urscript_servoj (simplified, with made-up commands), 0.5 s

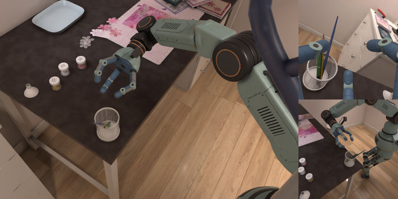R joints -26 52 60 65 97 -33, 393 462 1065, -69 68 -25, 70 71 1, 66, tips 0 -41 144, 36 20 143, -35 20 143. Torso joints 264. Camera -98 486 1685, 56 -19 -81, -22 -97 8
servoj([-0.4610, 0.9053, 1.0501, 1.1288, 1.6918, -0.5843])
rq_move(136)
set_thumb([0.000, -0.041, 0.144])
set_index([0.036, 0.020, 0.143])
set_middle([-0.035, 0.020, 0.143])
set_torso([0.264])

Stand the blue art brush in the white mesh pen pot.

servoj([-0.4155, 0.9169, 0.9697, 1.1201, 1.7600, -0.5403])
set_thumb([0.000, -0.041, 0.143])
set_index([0.035, 0.020, 0.144])
set_middle([-0.035, 0.021, 0.144])
